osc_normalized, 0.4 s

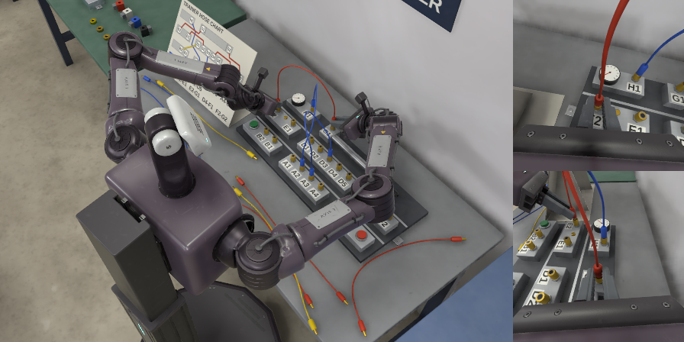R 660 24 85, 1 82 -57, 100 0 2, 12. L 591 218 86, 74 1 -68, 1 -100 1, 12. Base. Camera -275 -603 1333, 40 44 -80, 70 -71 -4

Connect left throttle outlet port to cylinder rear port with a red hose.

[-0.012, 0.001, -0.066, -0.023, -0.010, 0.010, 1.00, -0.007, -0.003, -0.069, 0.002, 0.011, 0.002, 1.00, 0.000, 0.000, 0.000]
